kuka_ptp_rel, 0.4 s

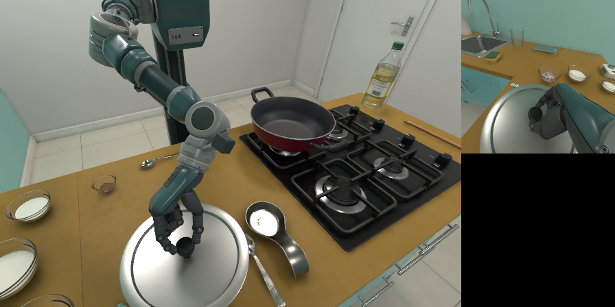R joints 87 18 -111 43 -124 71 -40, 795 -251 118, 51 0 -86, -1 -100 0, 15, tips 15 26 124, 15 68 125, 7 45 62, -10 43 56, -22 42 51. Torso joints 789. Camera 1027 -290 515, -67 37 -64, 47 88 2

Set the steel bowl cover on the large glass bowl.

GRIP(20.3)
SET_thumb({thumb_x 0.1, thumb_y -7.4, thumb_z 1.1})
SET_index({index_x -0.6, index_y 7.8, index_z 1.1})
SET_ring({ring_x 0.1, ring_y -1.2, ring_z 0.2})
